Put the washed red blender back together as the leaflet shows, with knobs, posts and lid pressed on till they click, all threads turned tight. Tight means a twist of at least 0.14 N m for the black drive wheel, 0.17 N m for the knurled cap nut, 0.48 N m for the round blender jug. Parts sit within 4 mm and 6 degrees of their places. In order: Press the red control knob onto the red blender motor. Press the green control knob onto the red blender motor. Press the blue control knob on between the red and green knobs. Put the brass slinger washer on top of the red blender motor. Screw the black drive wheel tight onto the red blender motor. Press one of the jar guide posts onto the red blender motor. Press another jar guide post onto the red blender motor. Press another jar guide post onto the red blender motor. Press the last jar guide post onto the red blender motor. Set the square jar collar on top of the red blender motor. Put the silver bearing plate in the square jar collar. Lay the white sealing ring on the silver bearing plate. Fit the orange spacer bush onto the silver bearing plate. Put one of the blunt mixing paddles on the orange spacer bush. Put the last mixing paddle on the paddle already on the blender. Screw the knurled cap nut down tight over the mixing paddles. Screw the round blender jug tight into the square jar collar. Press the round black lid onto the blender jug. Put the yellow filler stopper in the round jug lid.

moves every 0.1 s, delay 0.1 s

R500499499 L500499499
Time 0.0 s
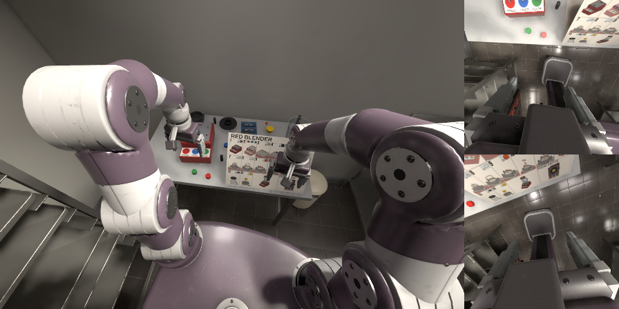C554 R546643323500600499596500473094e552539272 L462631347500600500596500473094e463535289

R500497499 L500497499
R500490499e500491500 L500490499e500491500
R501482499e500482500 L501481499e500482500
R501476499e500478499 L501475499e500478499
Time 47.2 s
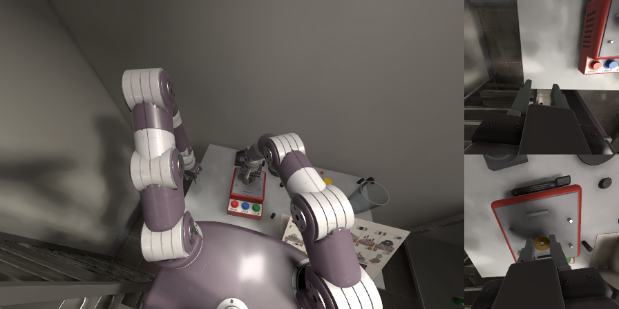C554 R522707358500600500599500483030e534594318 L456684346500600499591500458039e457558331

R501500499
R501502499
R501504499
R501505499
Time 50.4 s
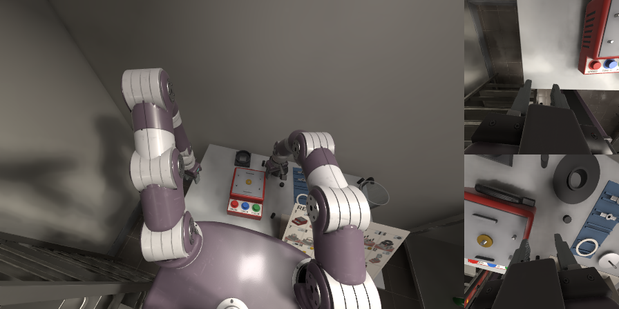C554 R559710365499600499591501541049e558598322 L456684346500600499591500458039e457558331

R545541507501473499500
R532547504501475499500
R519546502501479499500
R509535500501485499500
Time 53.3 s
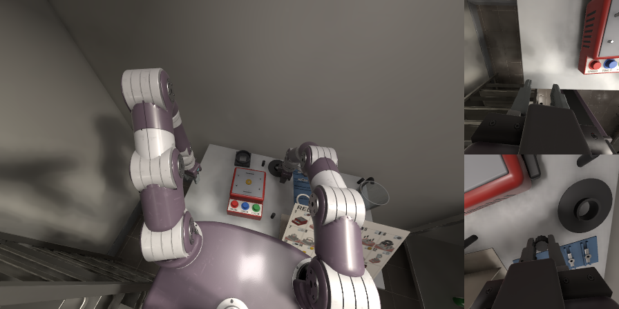C554 R569720367500600500520500598026e563606323 L456684346500600499591500458039e457558331

R468472492499464500500
R464476492499463501500
R462481491499463501500
R460485491499463500500
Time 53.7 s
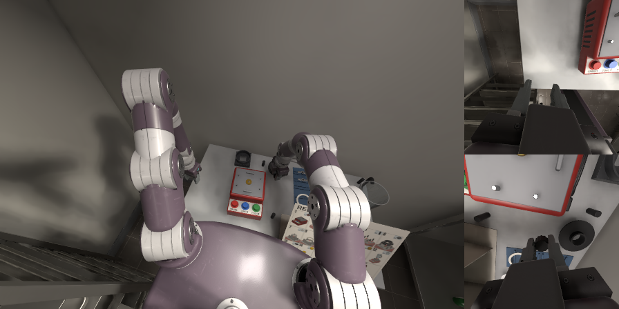C554 R555708364500600499467501594026e553595321 L456684346500600499591500458039e457558331

R458488490500463500500
R459490490500464501500
R460492490499466501500
R461494491499468501500
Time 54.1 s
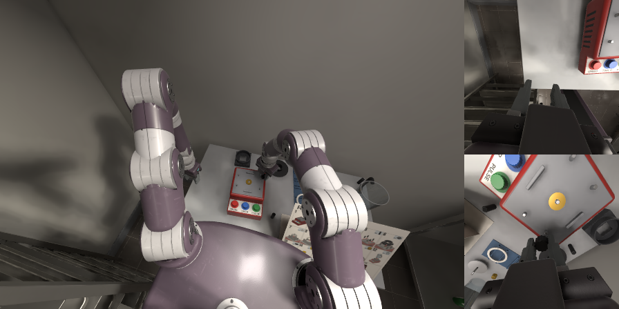C554 R537703360501600499422501563026e542591319 L456684346500600499591499458039e457558331

R467498493500470501500
R474502494500474501500
R484507495500481501500
R493509497500487500500
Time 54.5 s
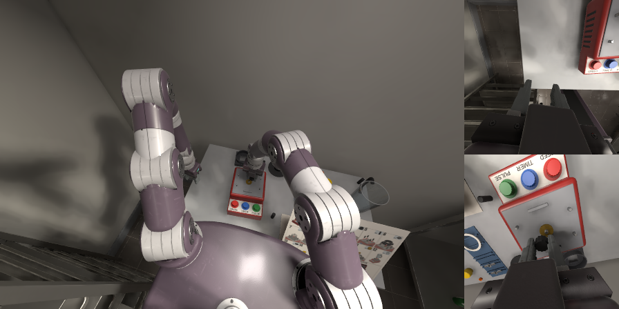C554 R523703358501600499403501525025e535592317 L456684346500600499591499458039e457558331

R499506498500494500500
hold
hold
hold
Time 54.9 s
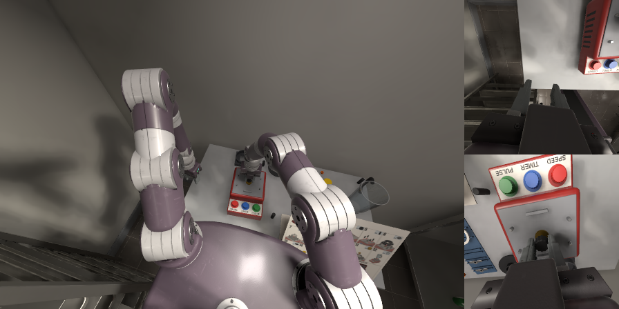C554 R522706357501600499402501518025e534593318 L456684346500600499591499458039e457558331

hold
R500501499
R500503500
R500503500
R501503499
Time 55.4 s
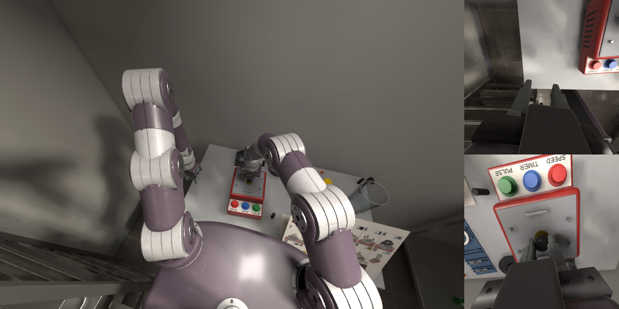C554 R522707358501600498402501518025e534594318 L456684346500600499591499458039e457558331

R501503499
R501503499
R500503499
R500503499
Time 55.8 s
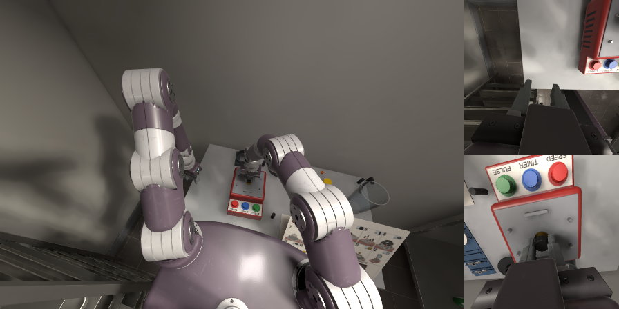C554 R522708358501600499402501518025e534596318 L456684346500600499591499458039e457558331

R501504498
R501504498
R500499499
hold
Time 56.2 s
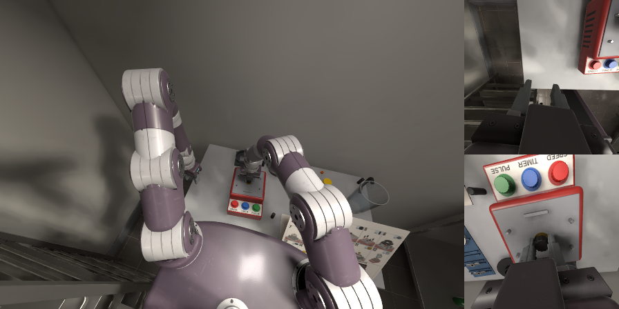C554 R522710358501600499402501518025e534597319 L456684346500600499591500458039e457558331

hold
hold
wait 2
R500499499501521501500
R500499499501543501500
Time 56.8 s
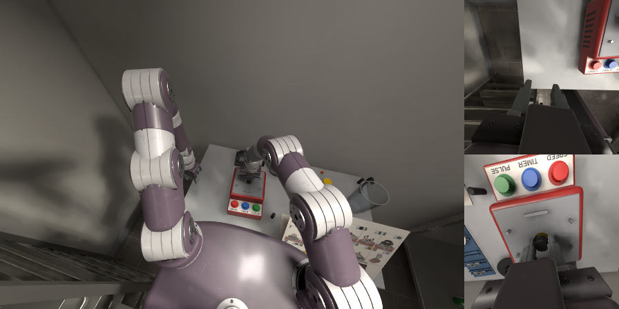C554 R522709358500600499402501522025e534596318 L456684346500600499591500458039e457558331

R500499499500551500500
R500499499500552501500
R500499499501552501500
R500499499501552500500
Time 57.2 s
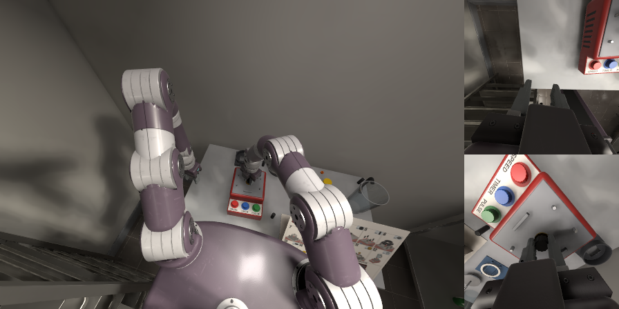C554 R522710358500600499453500588025e534596318 L456684346500600499591500458039e457558331

R500499499500552500500
R500499499501552500500
R500499499501552500500
R500499499500552500500
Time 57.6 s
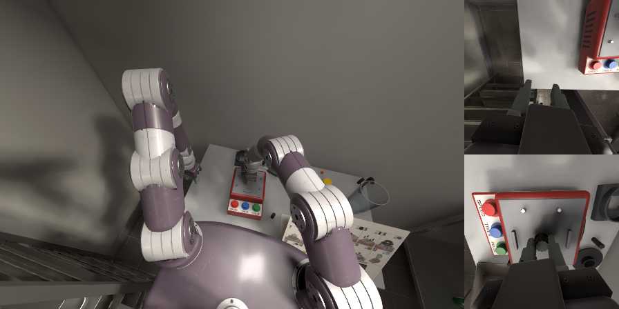C554 R522710358500600500520500598025e534596318 L456684346500600499591500458039e457558331

R500499499501552500500
R500499499501552500500
R500499499500552500500
R500499499500552500500
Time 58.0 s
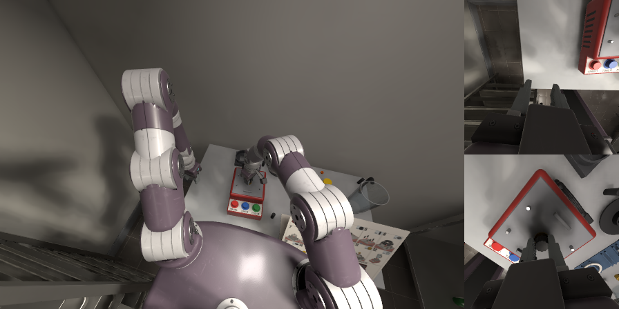C554 R522710358500600500583500555025e534596318 L456684346500600499591500458039e457558331

R500499499500552500500
R501499499500552500500
R501499499500552499500
R501499499500552499500
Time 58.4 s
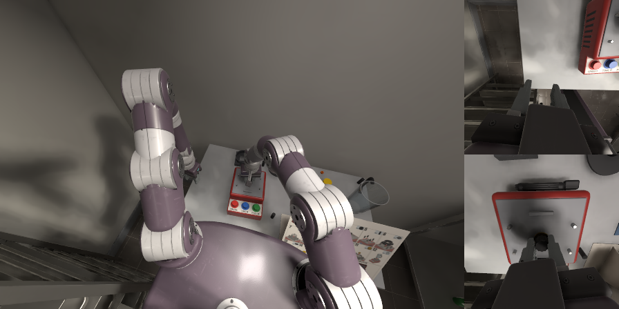C554 R522710358500600500598500480025e534596318 L456684346500600499591499458039e457558331

R501499499500552500500
R501499499500552500500
R500499499500552500500
R500499499500552500500
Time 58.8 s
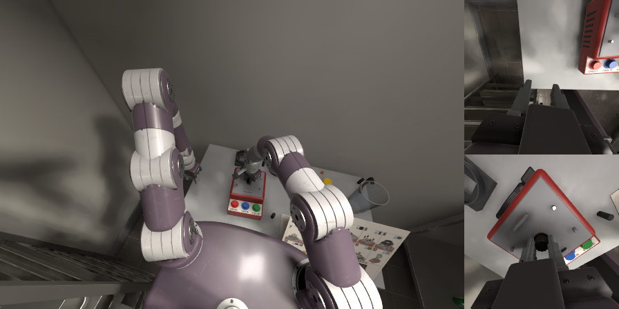C554 R522710358500600500555500416025e534596318 L456684346500600499591499458039e457558331

R500499499500552500500
R500499499500552500500
R500499499500552500500
R500499499500552500500
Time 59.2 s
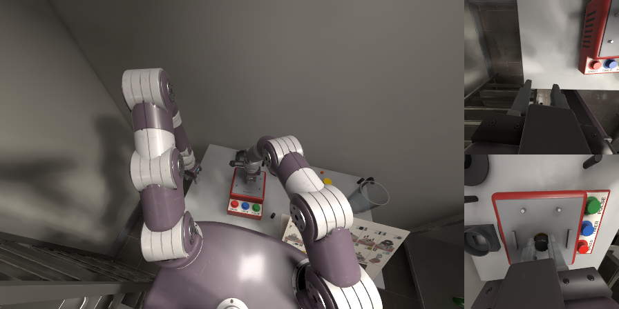C554 R522710358501600500479500402025e534597318 L456684346500600499591500458039e457558331

R500499499500552500500
R500499499500548500500
R500499499500530500500
R500499499500511500500
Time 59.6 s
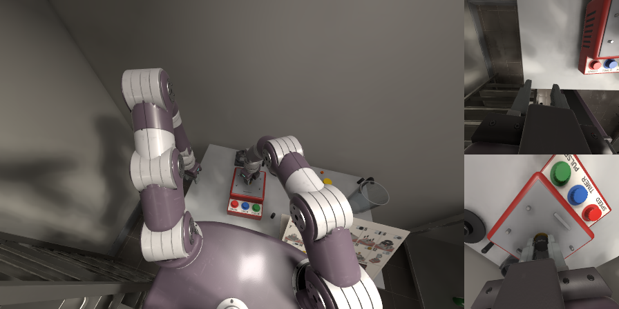C554 R522710358500600499420500440025e534597318 L456684346500600499591500458039e457558331

hold
hold
R500499499500500500510
hold
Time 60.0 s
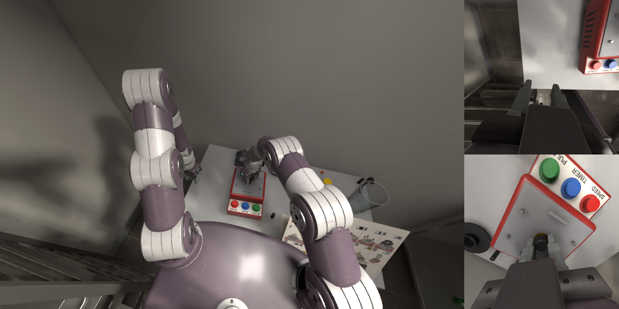C554 R522710358500600499417499444025e534597318 L456684346500600499591500458039e457558331

hold
hold
R501499498500496500500
R501499498500477500500
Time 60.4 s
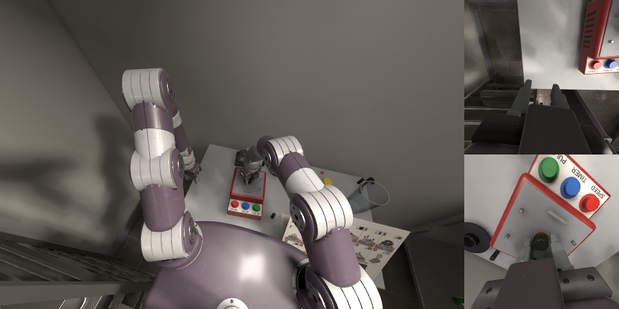C554 R522710358500600499418500443035e534597318 L456684346500600499591499458039e457558331

R501500499501457501500
R501500499501448501500
R501499499500447500500
R501499498500446500500
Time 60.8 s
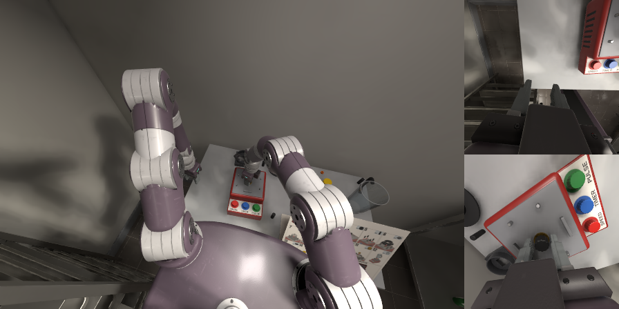C554 R522710358500600500467500406035e534597318 L456684346500600499591499458039e457558331

R500499498500446500500
R501499499500447500500
R501499499500447500500
R501499499500447500500
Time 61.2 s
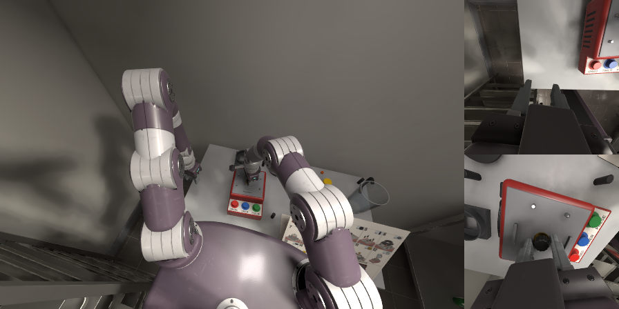C554 R522710358500600499554499416035e534597318 L456684346500600499591499458039e457558331

R500499499500446500500
R500499499500446500500
R501499499500447500500
R501499499500447500500
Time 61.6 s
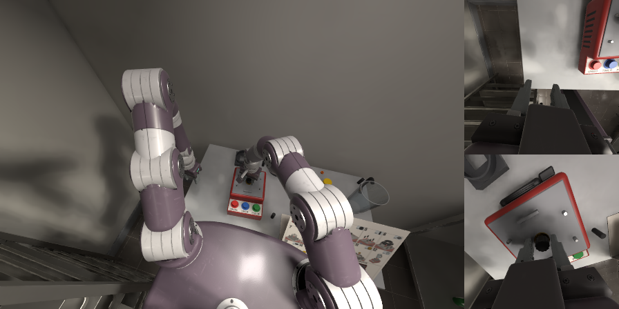C554 R522710358500600499596500472035e534597318 L456684346500600499591499458039e457558331

R501499499500447500500
R501499498500446500500
R501499498500446500500
R500499499500447500500
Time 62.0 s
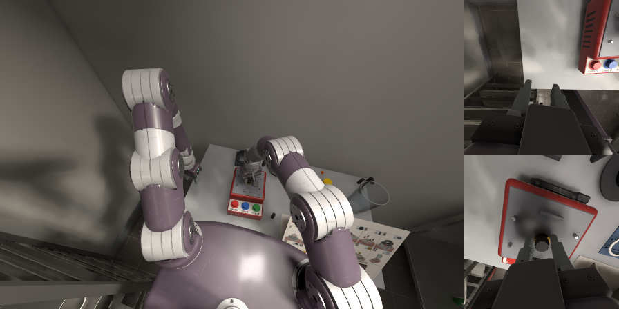C554 R522710358500600500586500550035e534597318 L456684346500600499591499458039e457558331

R500499499500447500500
R501499499500446500500
R501499499500446500500
R501499499500447500500
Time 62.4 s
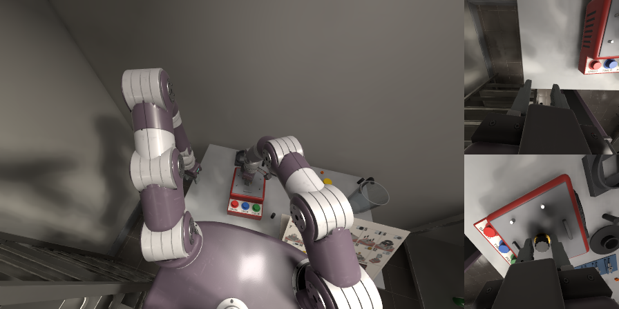C554 R522710358500600499523500597035e534597318 L456684346500600499591499458039e457558331

R500499499500447500500
R500499499500447500500
R501499499500446500500
R501499498501446500500
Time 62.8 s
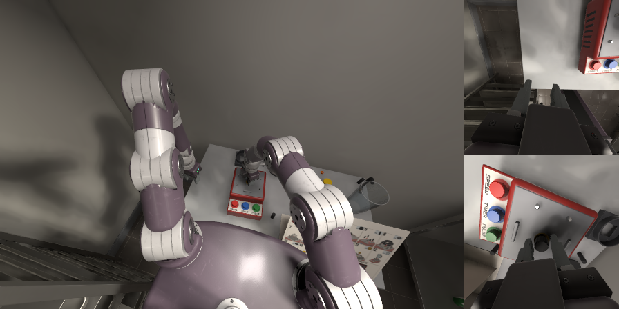C554 R522710358500600499446501584035e534597318 L456684346500600499591499458039e457558331

R501499498501447500500
R500499499500447500500
R500499499500450500500
R501499499500469501500
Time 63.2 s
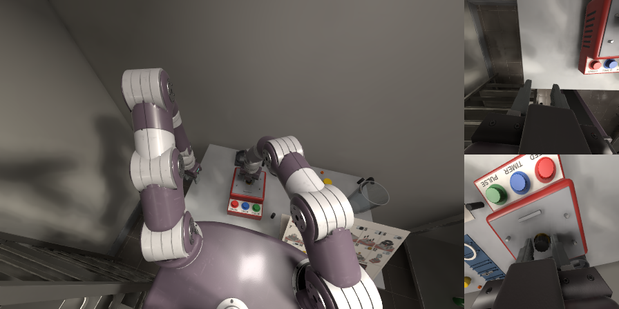C554 R522710358500600500401500510035e534597318 L456684346500600499591499458039e457558331

R501499499500489500464
hold
hold
hold
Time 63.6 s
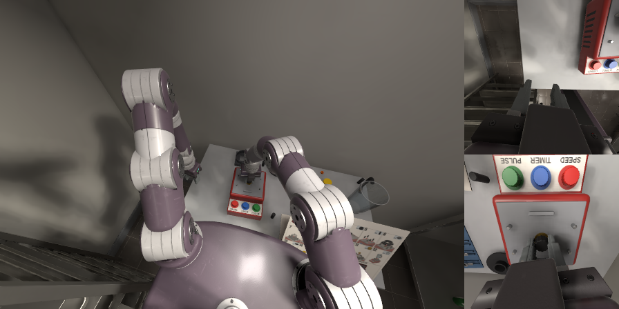C554 R522710358500600500400500500025e534597318 L456684346500600499591500458039e457558331

R500499499500504500500
R500499499500523500500
R500499499500543500500
R500499499500552500500
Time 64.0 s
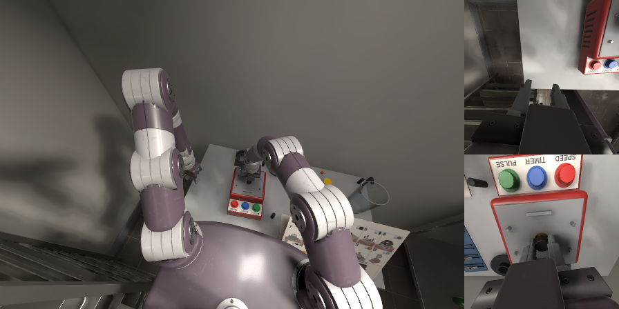C554 R522710358500600500405500533025e534597318 L456684346500600499591500458039e457558331

R500499499500554500500
R500499499500554500500
R500499499500554500500
R500499499500555500500
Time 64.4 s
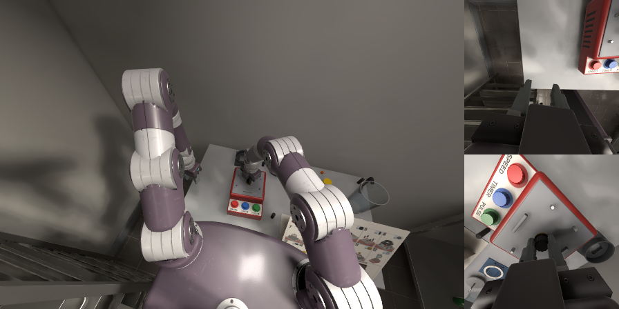C554 R522710358500600500449501586025e534597318 L456684346500600499591500458039e457558331

R500499499500555500500
R500499499500554500500
R500499499500554500500
R500499499500554500500
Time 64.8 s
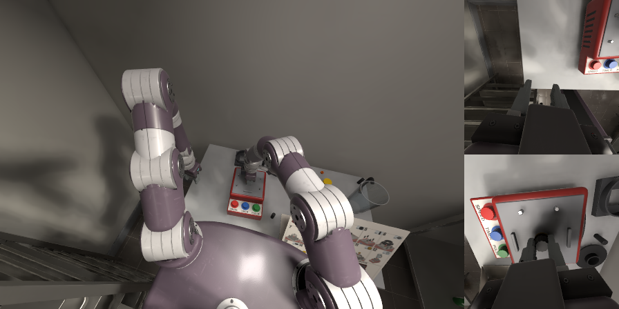C554 R522710358500600499528500596025e534597318 L456684346500600499591500458039e457558331

R500499499500554500500
R500499499500554500500
R500499499500554500500
R500499499500554500500
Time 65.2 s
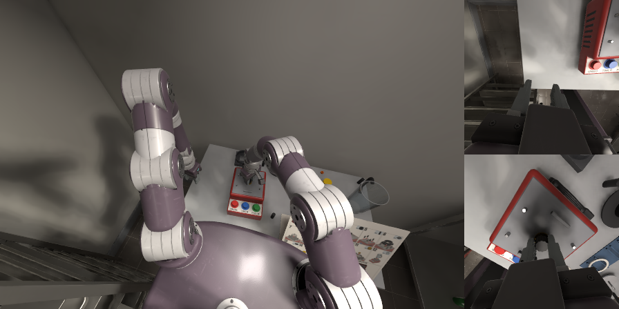C554 R522710358500600499589500546025e534597318 L456684346500600499591500458039e457558331

R500499499500554500500
R500499499500554500500
R500499499500554500500
R500499499500554500500
